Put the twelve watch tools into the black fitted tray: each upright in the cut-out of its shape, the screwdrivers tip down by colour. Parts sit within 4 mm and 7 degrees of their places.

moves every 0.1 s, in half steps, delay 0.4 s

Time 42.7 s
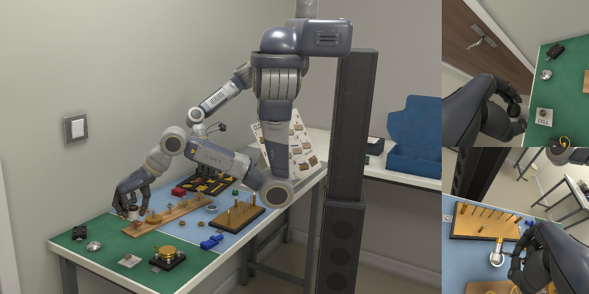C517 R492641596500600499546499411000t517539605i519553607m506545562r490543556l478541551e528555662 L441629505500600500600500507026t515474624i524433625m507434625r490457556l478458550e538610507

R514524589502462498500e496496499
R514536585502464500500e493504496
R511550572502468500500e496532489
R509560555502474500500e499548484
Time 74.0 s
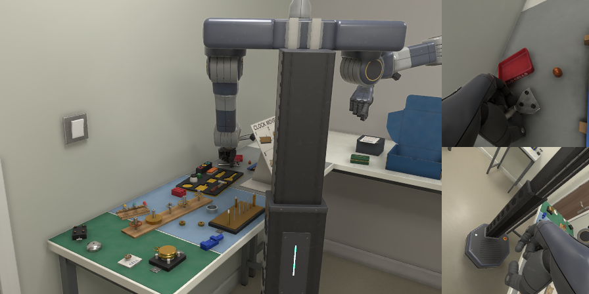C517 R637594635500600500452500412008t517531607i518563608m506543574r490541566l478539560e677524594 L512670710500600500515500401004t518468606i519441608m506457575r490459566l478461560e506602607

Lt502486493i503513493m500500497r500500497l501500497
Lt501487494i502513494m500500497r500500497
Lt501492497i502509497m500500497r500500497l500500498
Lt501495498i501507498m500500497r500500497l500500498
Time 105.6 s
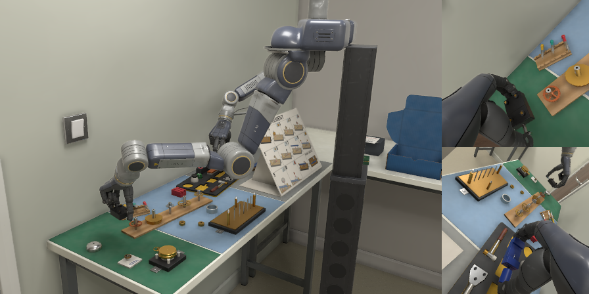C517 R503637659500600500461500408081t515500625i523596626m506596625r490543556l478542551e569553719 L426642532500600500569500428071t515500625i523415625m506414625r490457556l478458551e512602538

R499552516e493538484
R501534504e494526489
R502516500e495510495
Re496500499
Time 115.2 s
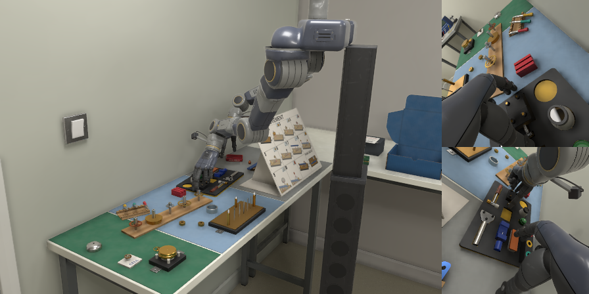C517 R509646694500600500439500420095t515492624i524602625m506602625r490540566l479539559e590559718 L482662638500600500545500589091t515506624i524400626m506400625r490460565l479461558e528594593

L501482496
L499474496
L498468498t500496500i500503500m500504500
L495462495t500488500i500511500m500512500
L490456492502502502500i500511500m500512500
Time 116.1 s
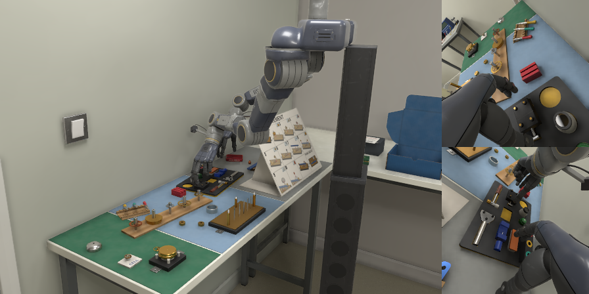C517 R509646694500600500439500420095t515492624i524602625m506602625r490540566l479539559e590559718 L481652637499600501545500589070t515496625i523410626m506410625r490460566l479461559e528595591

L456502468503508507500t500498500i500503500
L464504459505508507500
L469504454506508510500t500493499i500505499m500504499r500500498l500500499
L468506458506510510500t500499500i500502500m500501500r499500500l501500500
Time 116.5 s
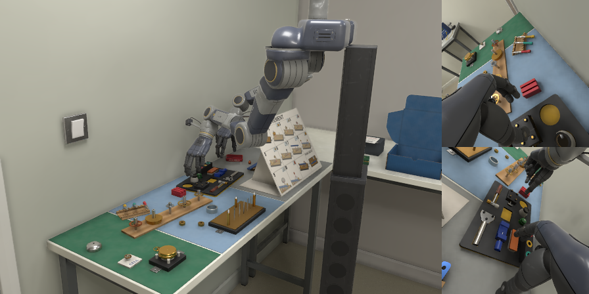C517 R509646694500600500439500420095t515492624i524602625m506602625r490540566l479539559e590559718 L473647634496600502549500587051t515486625i523421626m506419625r490460566l479461559e526596589

L474516468505508507500i500499500r500500501l500500501
L480526477503506507500r500500501
L488528487503504505500m500499500
L495526493
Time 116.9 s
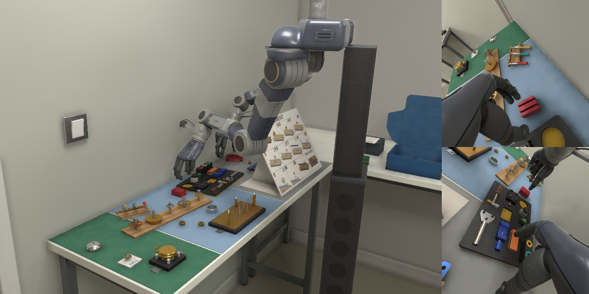C517 R509646694500600500439500420095t515492624i524602625m506602625r490540566l479539559e590559718 L464648626491599506554500584043t515482624i523424625m506424625r490460565l478461559e526601581

L499520496
L501512496
hold
L502500498
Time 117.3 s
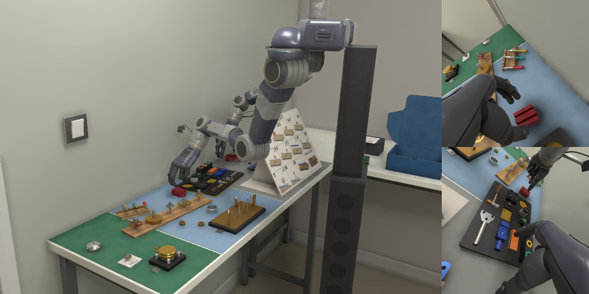C517 R509646694500600500439500420095t515492624i524602625m506602625r490540566l479539559e590559718 L460654623488599509558500582046t515484625i523423626m506423625r490460566l478461560e527604575

hold
hold
L501514496
L501528496
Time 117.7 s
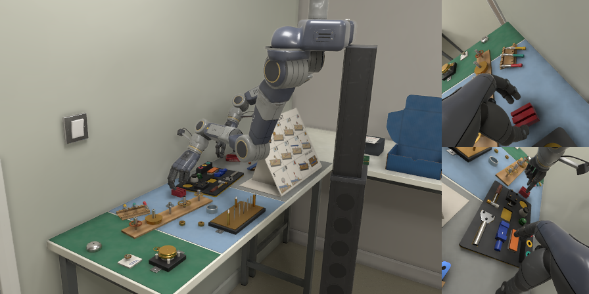C517 R509646693500600500439500420095t515492624i524602625m506602625r490540566l479539559e590559718 L460656623488599509558500582046t515484625i523422626m506422625r490460566l478461560e527604575

L501530496
L500524498
L503514497
hold
hold
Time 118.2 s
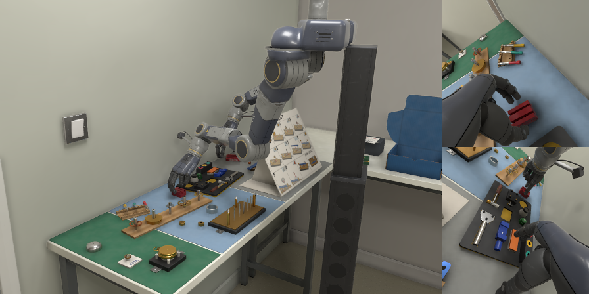C517 R509646694500600500439500420095t515492624i524602625m506602625r490540566l479539559e590559718 L460661622488599509558500582046t515484625i523422626m506422625r490460566l478461560e527604575

Lt500495500i500505500m500504500
Lt500494500m500505500
Lt500494500i500506500m500505500
Lt500495500i500506500m500505500
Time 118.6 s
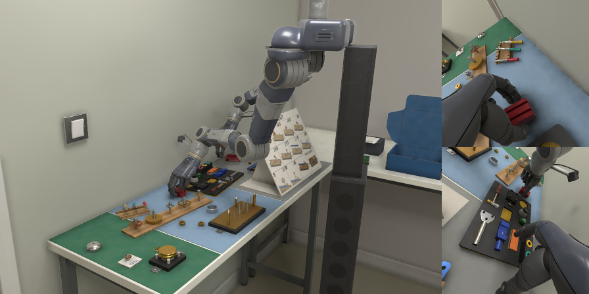C517 R509646694500600500439500420095t515492624i524602625m506602625r490540566l479539559e590559718 L460663622487599509558500582046t515484625i523422626m506422625r490460566l478461560e527604575

Lt500495500i500506500m500505500
Lt500498500i500503500m500505500
Lt500497499m500501500
Lt501491498i500504499m500502499r500500499l501500499
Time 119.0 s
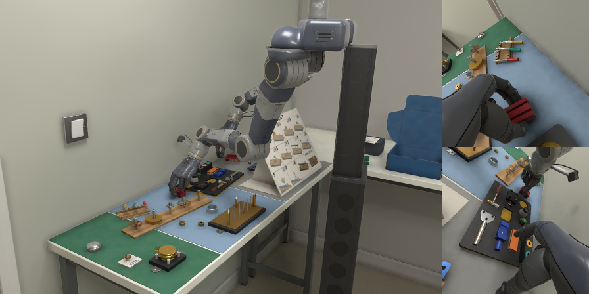C517 R509646694500600500439500420095t515492624i524602625m506602625r490540566l479539559e590559718 L460663622488599509558500582034t515478625i523429626m506428625r490460566l478461560e527604575

Lt501486497i499507498m500504498r500500497l501500497
Lt501484496i499508498m500506498
Lr500500497l501500497
Li499508498m500507498r500500497
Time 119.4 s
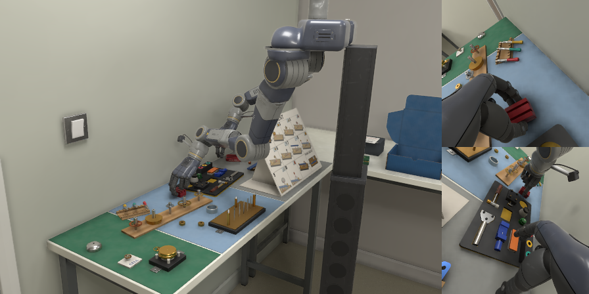C517 R509646694500600500439500420095t515492624i524602625m506602625r490540566l479539559e590559718 L460663622488599509558500582031t515477625i524431626m506430625r490460566l478461560e527604575

Lt502485497i499509498r500500497l501499498
Lr500500497l500500498
hold
L500496498r500499497l500500498
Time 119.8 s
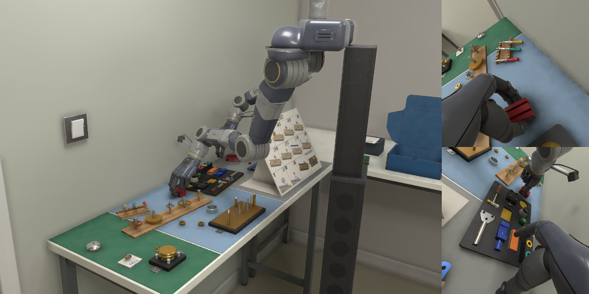C517 R509646694500600500439500420095t515492624i524602625m506602625r490540566l479539559e590559718 L460663622488599509558500582030t514476624i524431626m507431625r490460562l479461556e527604575

L502478498
L504458501500504500500
L514444509500514500500i499508498r499499498l500499499
L522436519500526500500
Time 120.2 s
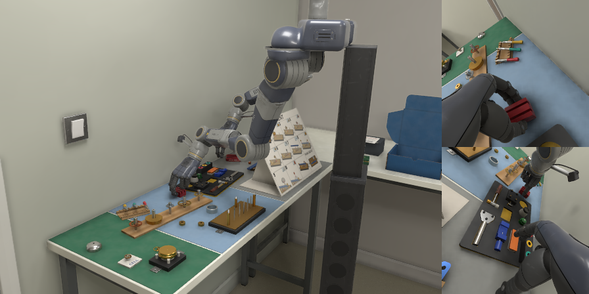C517 R509646694500600500439500420095t515492624i524602625m506602625r490540566l479539559e590559718 L460663622488599509558500582030t515476625i524432626m507431625r490460559l479461554e527604575

L529450527500532500500
L530472531500536500500r500498499l500499499
L532488531500538500500
L532496531500538500500
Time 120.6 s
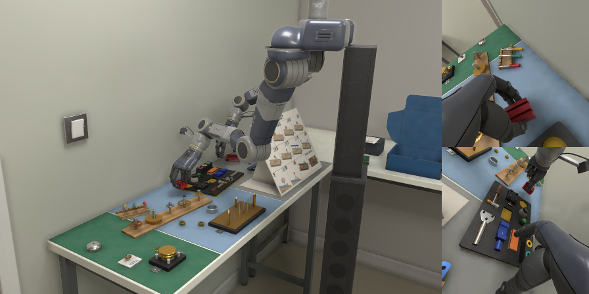C517 R508646694500600500439500420095t515492624i524602625m506602625r490540566l479539559e590559718 L462653624488599510564500577030t515476625i524432626m507431625r490459557l479460552e528604574

L531500529500538500500
L529500529502538500500
L527500526502538500500
L524500522500538500500
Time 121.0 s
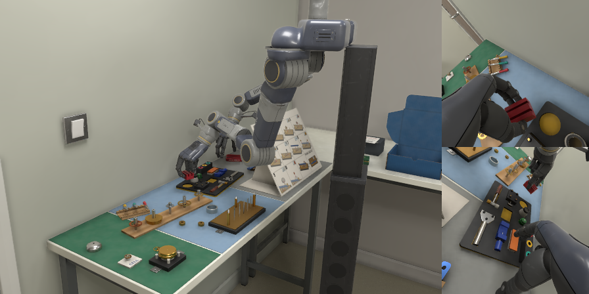C517 R509646694500600500439500420095t515492624i524602625m506602625r490540566l479539559e590559718 L469648632492599513582500557030t515476625i524432626m507431625r490457556l478459551e531606571

L519500518500536500500
L519500518502536500500
L522500521502538500500
L527500526502538500500
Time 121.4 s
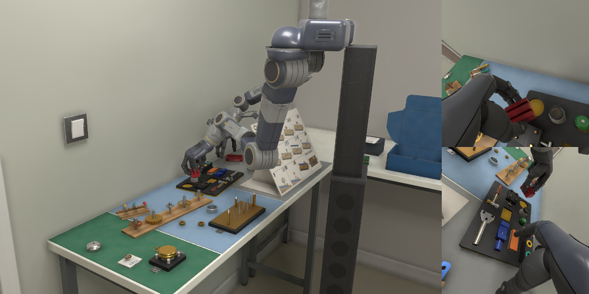C517 R509646694500600500439500420095t515492624i524602625m506602625r490540566l479539559e590559718 L475648639496599515596500527030t515476625i524432626m507431625r490457556l478459551e534608566

L531500529500538500500
L532500531500538500500t503484496
L532502531500536500500
L532508531502536500500
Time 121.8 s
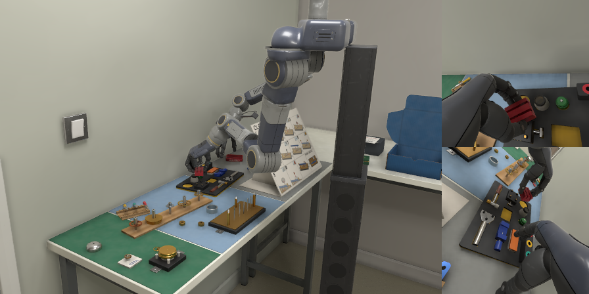C517 R509646694500600500439500420095t515492624i524602625m506602625r490540566l479539559e590559718 L479648643500599516600500502030t515476625i524432626m507431625r490457556l478459551e535609563

L529518529502534500500
L526526524500530500500
L517532516500520500500
L509530506502510500500
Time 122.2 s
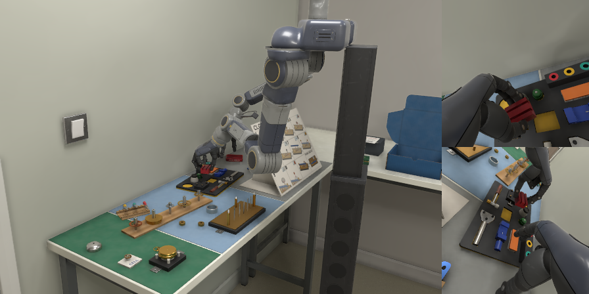C517 R509646694500600500439500420095t515492624i524602625m506602625r490540566l479539559e590559718 L486649651504599515597500474030t516476625i524431626m507431625r490457556l478459551e536609562

L504518501
hold
hold
L501498496500500500500
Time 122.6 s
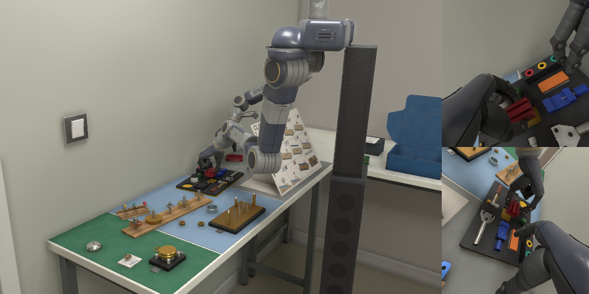C517 R509646694500600500439500420095t515492624i524602625m506602625r490540566l479539559e590559718 L491656656507599514589500455030t516476625i524431626m507431625r490457556l478459551e536610561

hold
L501500496
L503508497500498500500t501485496m499506498
L503516497
L503520497
L501520496t501489498i499507499m500505499
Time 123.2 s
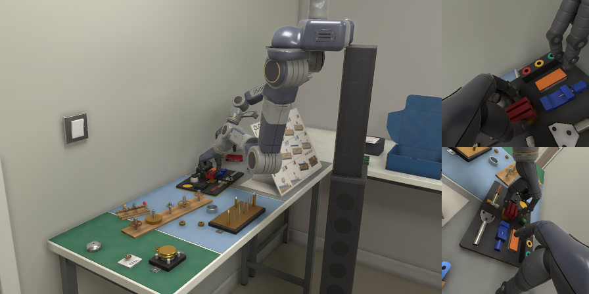C517 R509646694500600500439500420095t515492624i524602625m506602625r490540566l479539559e590559718 L491657656507599514589500455030t516476625i524431626m507431625r490457556l478459551e536610561

Lt500496500i500502500m500502500
L501504496t500501500i500499500m500499500
Lt500502500i500498500m500498500
Lt500503500i500497500m500496500
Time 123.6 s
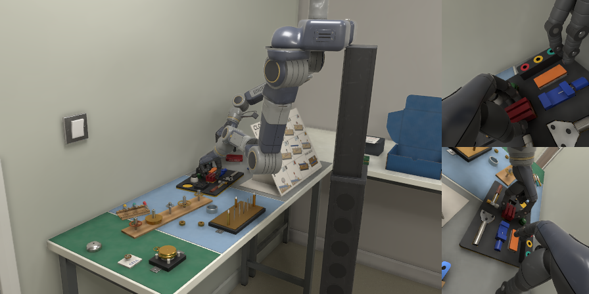C517 R509646694500600500439500420095t515492624i524602625m506602625r490540566l479539559e590559718 L491661656507599514590500456030t516476624i524431626m506431625r490457556l478459551e536610561

Lt500504500i500496500m500496500
Lt500505499i500494499m500492500r500502504l500500503
Lm500492500r500501504l500501503
Lt500502500m500493501r500502507l501502506
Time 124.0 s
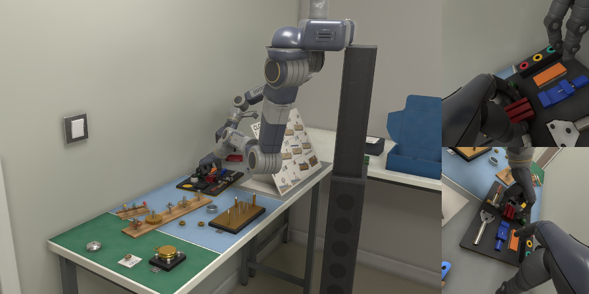C517 R509646694500600500439500420095t515492624i524602625m506602625r490540566l479539559e590559718 L491662656507599514590500456034t516478625i524429626m506429625r490457556l478459551e536610561

Lr500501504l501501503
Lr500500503l500500503
Lr500500502l500500502
Lt499501500m500499500r500500502
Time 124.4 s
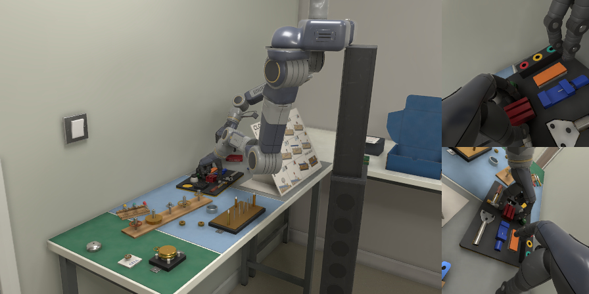C517 R509646694500600500439500420095t515492624i524602625m506602625r490540566l479539559e590559718 L491662656507599514590500456045t515483624i524423625m506422625r490458559l478459554e536610561

Lr500500502
Lm500501500r500500502l501500501
Lt500496500i500504500m500503500l501501501
Lm500505500
L501498496t500496500i500504500m500505500
Lt500496500i500504500m500505500
Lt500496500i500504500m500505500
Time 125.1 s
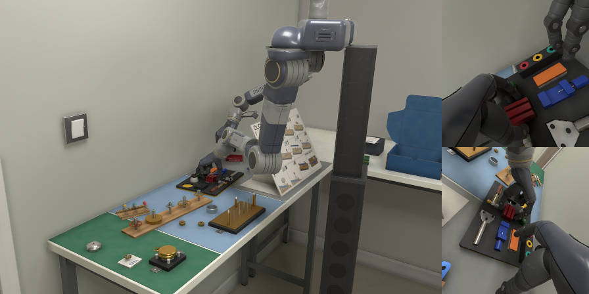C517 R509646694500600500439500420095t515492624i524602625m506602625r490540566l479539559e590559718 L491662656507599514590500456046t515483624i524423625m506420625r490459565l478460559e536610561

Lt500496500i500504500m500505500
Lt500501500i500499500m500505500
Lt500499500i499500500m500501500
L502498498t500494499i499502500m500501499r500500499
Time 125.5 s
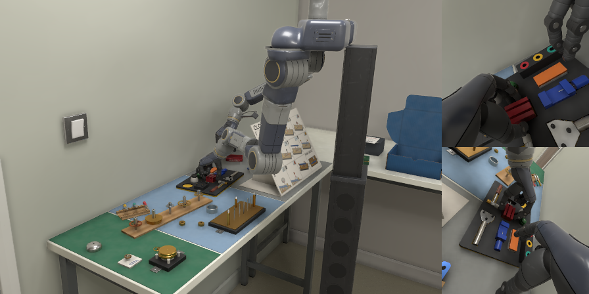C517 R509646694500600500439500420095t515492624i524602625m506602625r490540566l479539559e590559718 L491662656507599514590500456036t515478624i524428625m506426625r490459566l479461560e536610561

L502498498500498500500t501489498i500504500m500502499r500500497l500500498
L502498498t501488497i500505499m500505498l501500497
L502500498500498500500i500506498r500500497
Li499507498m500507498r500500497l501499497
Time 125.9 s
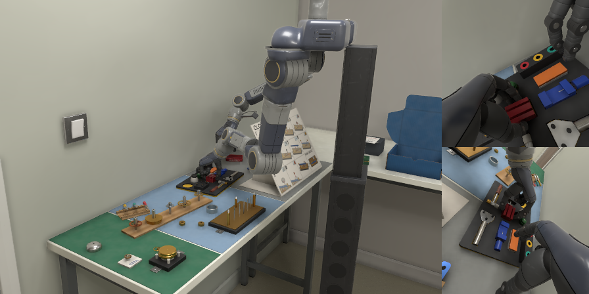C517 R509646694500600500439500420095t515492624i524602625m506602625r490540566l479539559e590559718 L491662656507599514590500456033t515478625i524429625m506430626r490459566l479461560e536610561

L502498498t500492498i499505499m500505499r500500498l500500498
Lt500497500i500501500m500501500r500500501l500500501
Lt501500500i500499500m500498500
Lt500501500i500497500m500497500
